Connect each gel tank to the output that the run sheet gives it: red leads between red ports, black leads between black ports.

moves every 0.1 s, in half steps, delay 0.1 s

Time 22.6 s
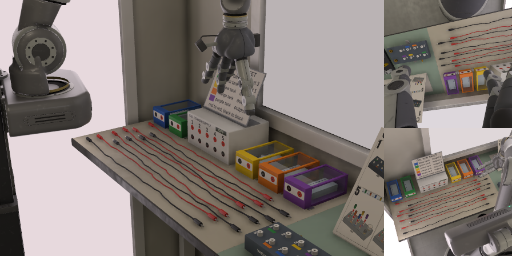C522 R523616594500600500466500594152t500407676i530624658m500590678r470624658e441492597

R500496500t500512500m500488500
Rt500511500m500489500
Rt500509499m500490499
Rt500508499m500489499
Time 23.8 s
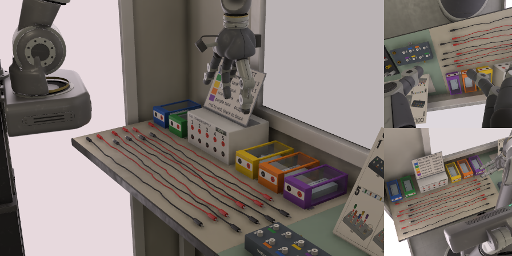C522 R523616589500600500469500595090t500436676i530623658m500549677r470623658e441492596

Rt500510500m500487483 B500500460
Rt500510500m500489487 B500500453
R499500498t500509499m500490492 B500500446
Rt500511493m500490498 B500500440
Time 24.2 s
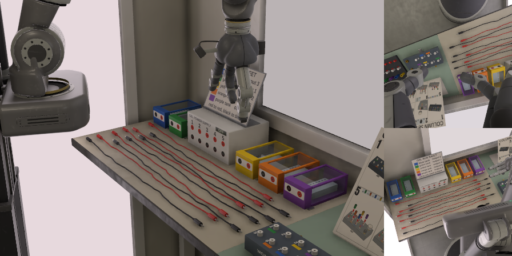C522 R523616572500600500482500598064t500446676i530623658m500533661r470623658e442492590

Rt500512488m500487499 B500500436
Rt500512484m500489500 B500500431
Rt500513487m500495500 B500500427
R500500498t500510492m500496500 B500500423
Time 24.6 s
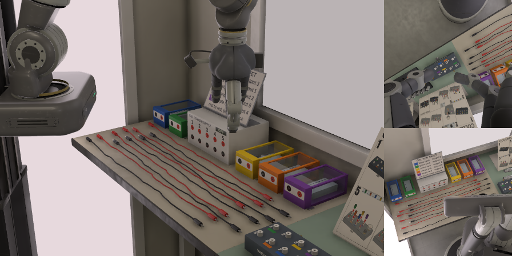C522 R519616549500600500499500600039t500459666i530623658m500522660r470623658e442492580

Rt500507497 B500500421
Rt500505500 B500500420
Rt500505501 B500500419
Rt500508500 B500500418
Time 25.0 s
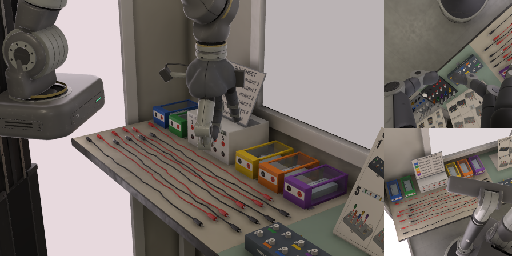C522 R505616515500600500527500596025t500470658i530623658m500518660r470623658e440492567

Rt500506500 B500500419
Rt500506500 B500500421
Rt500505500 B500500423
Rt500502499i500501499m500496499r500501499 B500500426
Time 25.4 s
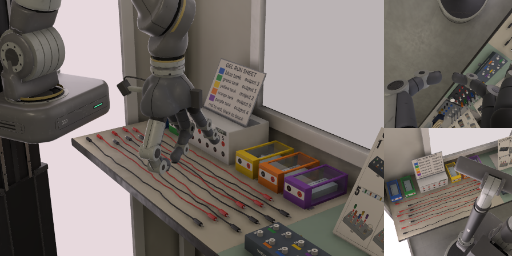C522 R485616489500600500549500587018t500477658i530623658m500518660r470623658e435492556

Rt500501500m500500501 B500500430
Rt500502499m500496499 B500500435
Rt500502500i500502498m500502500r500502498 B500500440
Rm500502500 B500500446
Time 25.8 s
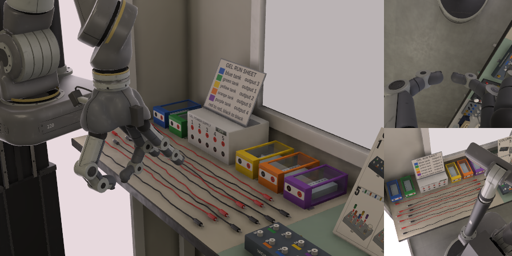C522 R463616472500600500567500575013t500479658i530623659m500515660r470623659e428492547

Rt500501500i500503497r500503497 B500500452
R501500502 B500500459
B500500466
B500500474
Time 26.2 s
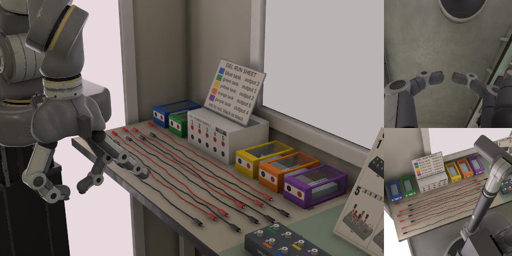C522 R447616463500600500576500565014t500480658i530622659m500518660r470622659e422492542

B500500481
R502498500 B500500490
B497500497
R502500500 B487500500
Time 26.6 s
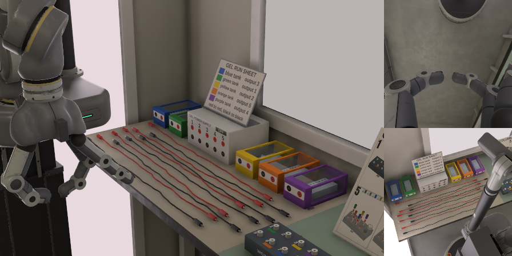C522 R441616460500600500579500561014t500480658i530622659m500518660r470622659e419492540

B472500500
B458500500
B450500500
B450500500
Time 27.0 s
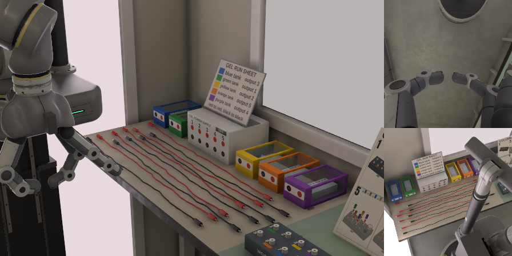C522 R432616472500600500579500561014t500480658i530622659m500518660r470622659e413492549

B456500500
B469500500
B485500500
B497500503
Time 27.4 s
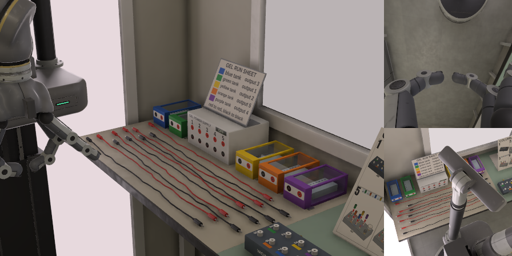C522 R422615486500600500579500561014t500480658i530622659m500518660r470622659e401492564

B501500511
B501500521
B500500530
R501498502 B500500538
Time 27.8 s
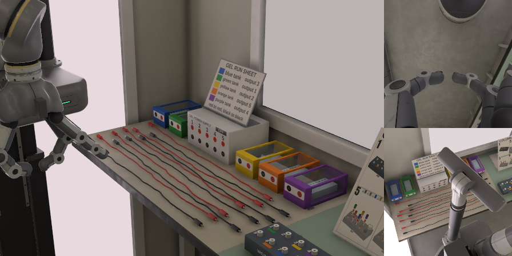C522 R427616487500600500577500564014t500480658i530622659m500518660r470622659e402492565

B500500546
R502500500 B500500553
B500500559
B500500566
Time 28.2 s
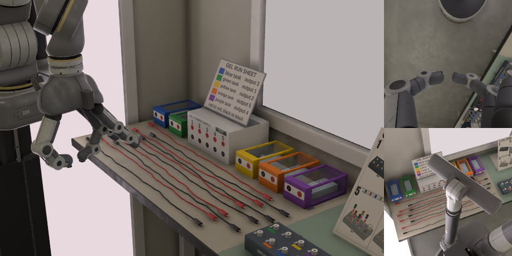C522 R445616497500600500566500575014t500480658i530622659m500518660r470622659e407492570

B500500571
B500500574
R500500502 B500500577
B500500580
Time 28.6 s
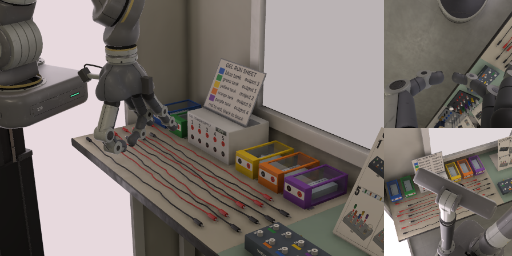C522 R468616515500600500548500587014t500480658i530622659m500518660r470622659e415492578

B500500580
B500500580
R500500500 B500500578
B500500576
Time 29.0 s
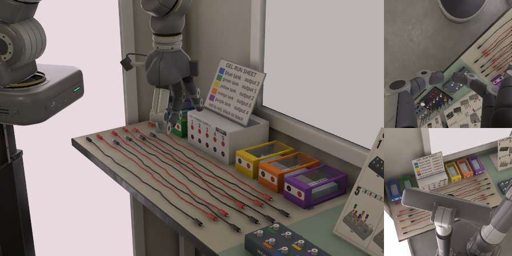C522 R487616542500600500525500597014t500480658i530622659m500518660r470622659e421492589

B500500573
B500500568
B500500563
B500500557
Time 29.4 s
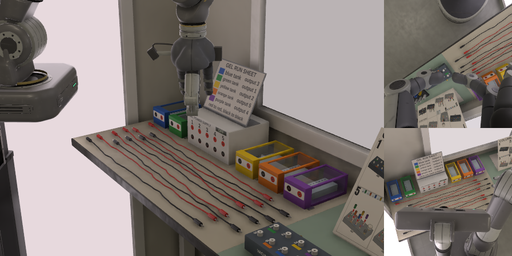C522 R499616568500600500504500600014t500480658i530622659m500518660r470622659e424492601

B500500550
B500500542
R500500498 B500500534
B500500525
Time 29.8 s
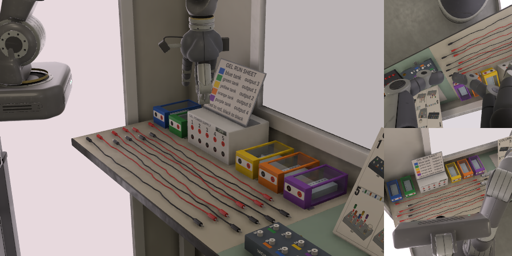C522 R503616587500600500489500599014t500480658i530622659m500518660r470622659e424492609

R499500498 B500500516
R499500496 B500500507
hold
hold
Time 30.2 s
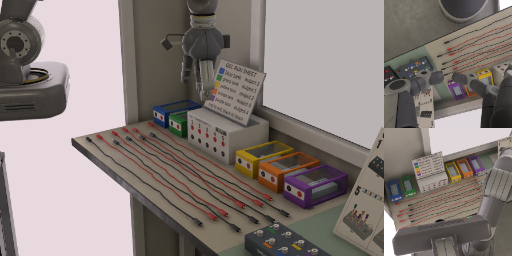C522 R504616592500600500485500599014t500480658i530622659m500518660r470622659e424492612

hold
hold
R489502522500492500500
R477506546500484500500
R462512575500472500500
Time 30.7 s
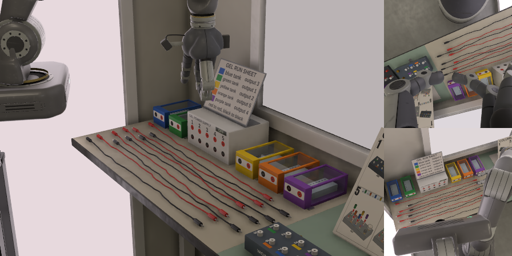C522 R503616594500600500483500599014t500480658i530622659m500518660r470622659e423492612

R452522598500458500500
R448528607500446500500
R445532612500438500500
R442534614500436500500
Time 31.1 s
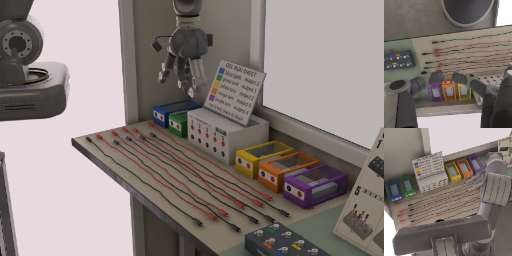C522 R493621613500600500454500589014t500480658i530622659m500518660r470622659e416490614

R442536614502436500500
R445536612502436500500
R445536612502436500500
R442538614502434500500
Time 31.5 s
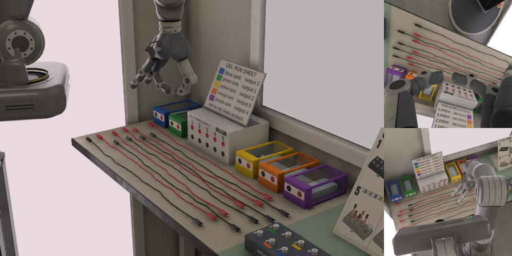C522 R481629638500600499417501556014t500480658i530622659m500518660r470622659e414489619

R445538612502434500500
R445538612502436500500
R445538612502436500500e521518550
R445538612500436500500
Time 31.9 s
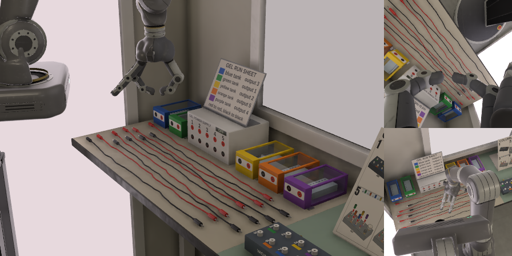C522 R469637664500600500400500509014t500480658i530622659m500518660r470622659e418491627

R444536614502436500500
R443536612502436500500
R445536612502436500500
R444534614502436500500
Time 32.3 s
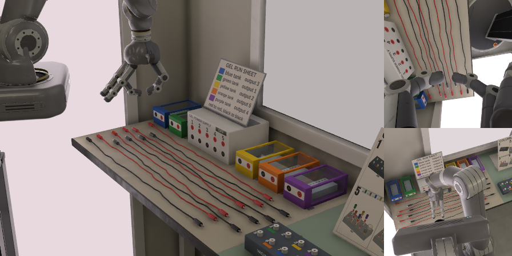C522 R456645689500600499408500460014t500480658i530622659m500518660r470622659e423497640

R445532612502438500500
R446528606502444500500e523542559
R451522595502454500500e530544548
R464514574502466500500e523534534
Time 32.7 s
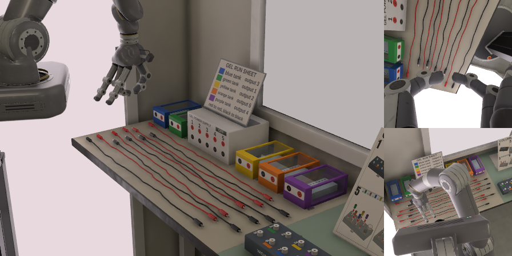C522 R445652711500600499433500426014t500480658i530622659m500518660r470622659e428506654

R476506550502480500500e509522525
R488502524502492500500
hold
hold
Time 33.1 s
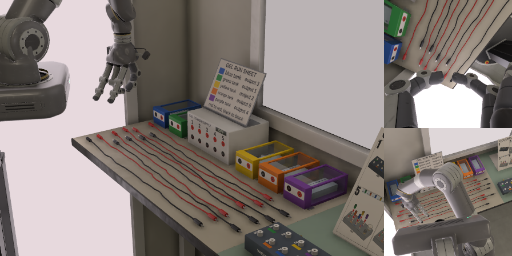C522 R438655725500600499451499413014t500480658i530622659m500518660r470622659e431512660

R500498498
hold
hold
R514512510
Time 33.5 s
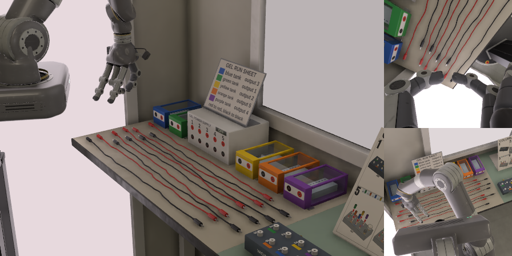C522 R438655725500600500451500413014t500480658i530622659m500518660r470622659e431511660

R526526519498498500500e531532516
R539548528e547554526
R547566536498500501500e547568536
R552578541e543580545
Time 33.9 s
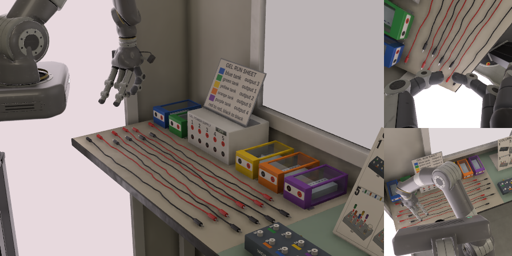C522 R443660729500600499452499412014t500480658i530622659m500518660r470622659e437518664

R556584542e537586546
R552580539500500500500e539588534
R548568534498500501500e540586524
R539546528e527564517
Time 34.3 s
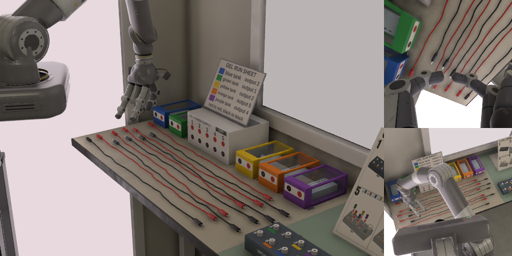C522 R454678738498600497452496412014t500480658i530622659m500518660r470622659e446537673

R526528521
R512512511
R503502503
hold
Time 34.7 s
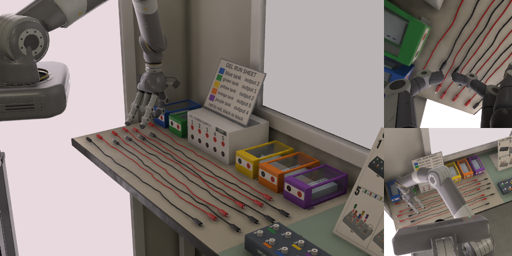C522 R461686743498600496452495413014t500480658i530622659m500518660r470622659e450548675

hold
R500514500
R500532500
R500544498
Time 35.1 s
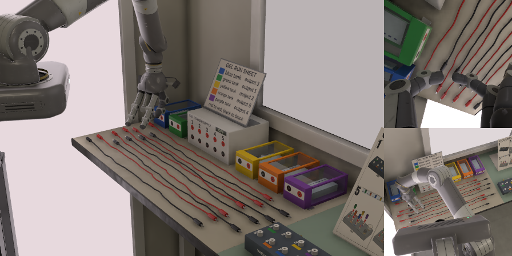C522 R461686743498600496452496412014t500480658i530622659m500518660r470622659e450548676

R500546498
R498544500
R500538500
R500534500
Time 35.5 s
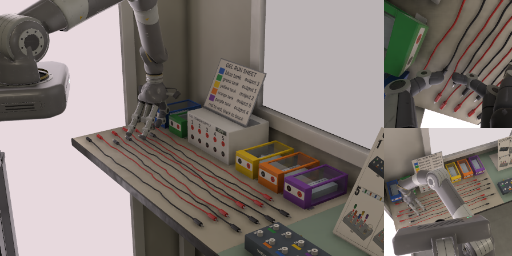C522 R461696742498600496452496413014t500480658i530622659m500518660r470622659e451556678

R500530500
R500526500
R500524498
R500514500
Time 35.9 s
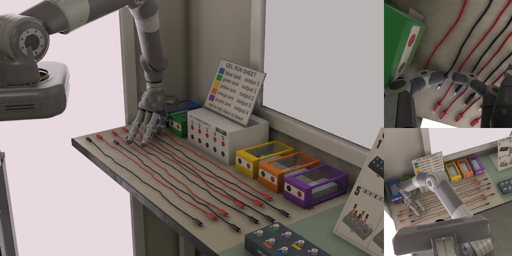C522 R461704743498600496452496412014t500480658i530622659m500518660r470622659e451561680

R500504500
hold
hold
Ri500502498m500500501r500502498
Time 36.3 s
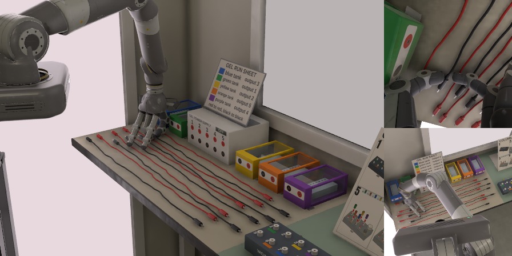C522 R461705742498600496452496412015t500480657i530622659m500518659r470622659e451562680

Rt500505501m500496501
hold
Ri500503497m500499500r500503497
Rt500504500m500501500
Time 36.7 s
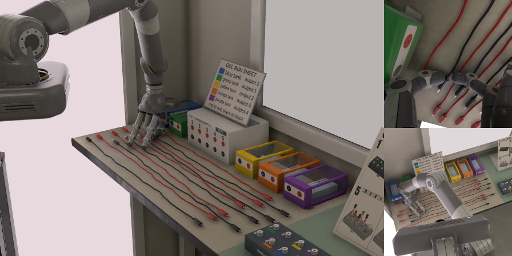C522 R461705742498600496452496412011t500483658i530621660m500517660r470621660e452562680

Rt500504499m500502500
Rt500503500
Rt500503500
Rt500503500
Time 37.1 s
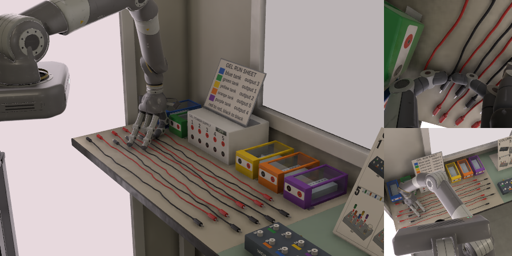C522 R461705743498600496452496412007t500487658i530621660m500518659r470621660e452562680

Rt500503500
Rt500503500
Rt500503500
Rt500503500
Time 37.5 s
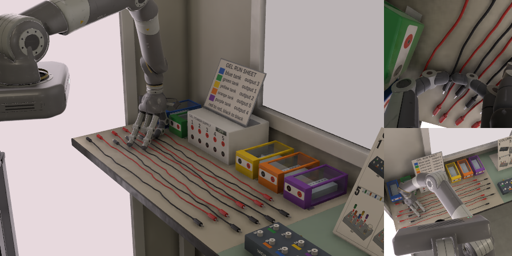C522 R461705743498600496452496412004t500490658i530621660m500518659r470621660e451562680

Rt500503500
Rt500503500
Rt500499499m500499500
Rt500501499i500501499m500496499r500501499
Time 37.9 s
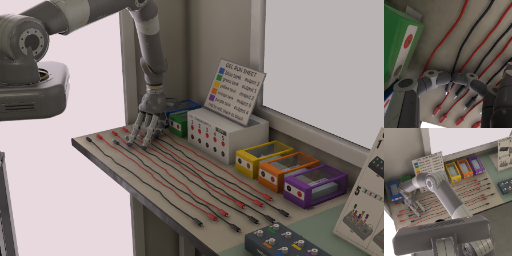C522 R461705743498600496452496412002t500493658i530621660m500518659r470621660e452562680

R500492498i500499501r500499501
R500474500i500498502r500498502
R500462500t500501499i500498502m500497499r500498502
R498460500t500502499i500496503m500496499r500496503
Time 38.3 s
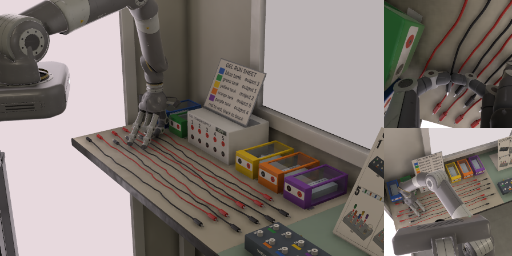C522 R461703743498600496452496412000t500493657i530619662m500515658r470619662e451560679

R498472500t500503498i500494505r500494505
R500486500i500494505m500495498r500494505
Ri500495503r500495503
Rt500503498i500496503m500495498r500496503
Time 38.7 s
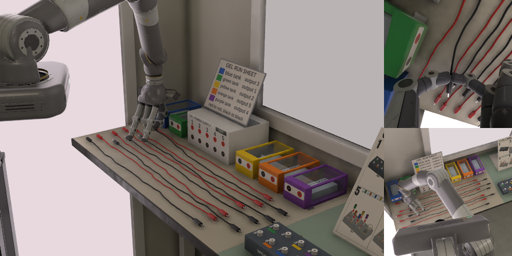C522 R461697742498600496452496413000t500493657i530613667m500515659r470613667e451555678

hold
R502486499500508500500t500504498i500501499r500501499
R506466493498520500500m500494497
R510438484498540501500
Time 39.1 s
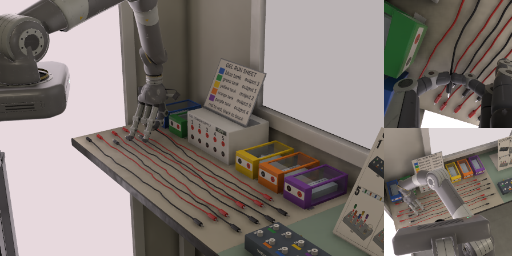C522 R461696742498600496450496414000t500493657i530607671m500515659r470607671e451555678

R515416473498560501500t500505497m500493496
R527406455498570501500
R536410435495576503500
R546438418495578505500
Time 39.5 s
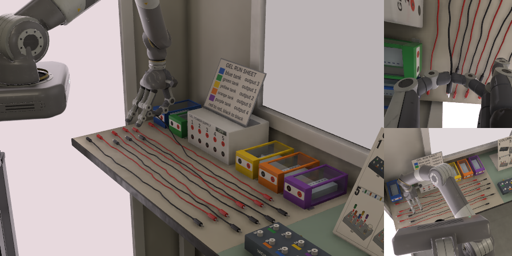C522 R463681738496600496424495435000t500493657i530603674m500515659r470603674e450540671

R555474408497578505500
R559516407497576505500
R559552415499576506500e532514470
R557580431499576504500
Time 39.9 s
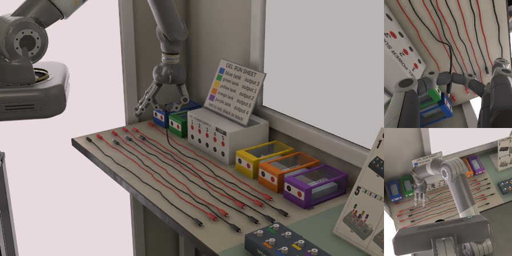C522 R474671720492600498401492489000t500494657i530603674m500515659r470603674e454530658

R551594450499576504500
R540590468499576504500
R529574482501574502500
R519552496502560500500
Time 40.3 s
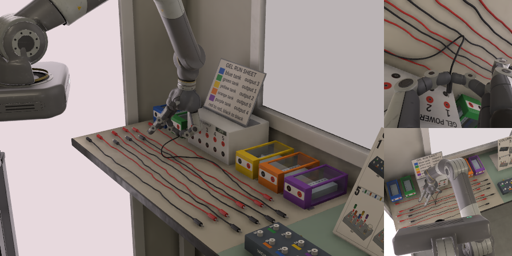C522 R486691706488599504416487553000t500494657i530603674m500515659r470603674e462542657

R514536503502540500500
R509520504502522500500
R505506503
hold
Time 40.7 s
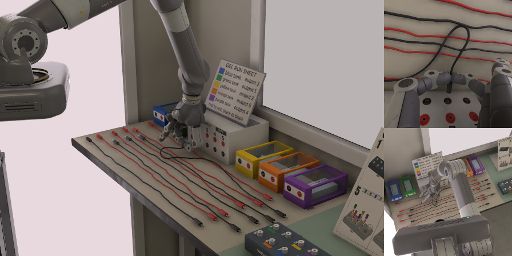C522 R490700706489599509439486578000t500494657i530603674m500515659r470603674e465548658

R498500501500500500500
hold
hold
hold
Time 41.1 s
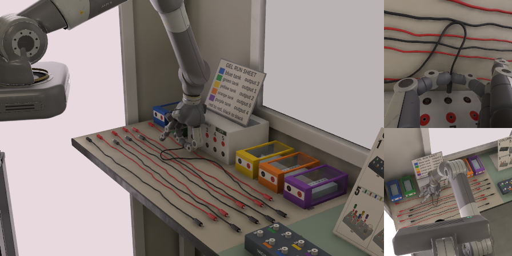C522 R490700706489599509440486578000t500494657i530603674m500515659r470603674e465548658

hold
hold
hold
hold
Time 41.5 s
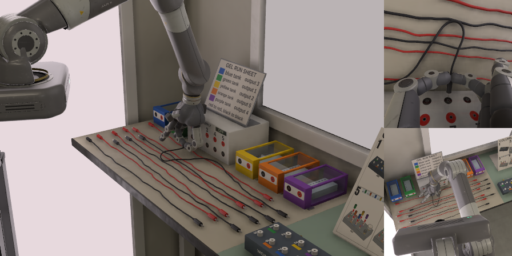C522 R490700706489599509440486578000t500494657i530603674m500515659r470603674e465548658

R502500500
R505500503
R507500504
R507500504
